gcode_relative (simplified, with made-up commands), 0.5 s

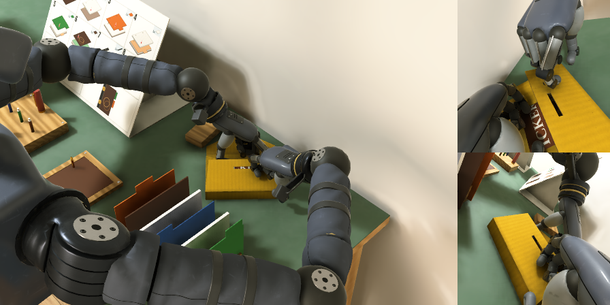R 547 -149 29, 3 25 -97, 11 96 25, 25, tips 16 20 106, 16 76 108, 6 43 74, -10 40 66, -21 39 59. L 570 -58 9, -18 -17 -97, -68 73 0, 26, tips 16 -18 107, 16 -76 108, 6 -43 74, -10 -40 66, -22 -39 60. Camera -185 -735 1033, 52 50 -69, 68 -73 -1

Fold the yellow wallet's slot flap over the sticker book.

T1 G91 G1 X4.5 Y2.7 Z-11.9 A-2.2 B-0.1 C5.0 S24.4
T1 M100 (index) 0.5 -2.2 0.1
T2 G91 G1 X1.1 Y0.9 Z2.9 A0.2 B0.0 C0.5 S26.0
T2 M100 (thumb) 0.2 -1.2 -0.5
T2 M100 (index) 0.9 1.0 -0.9
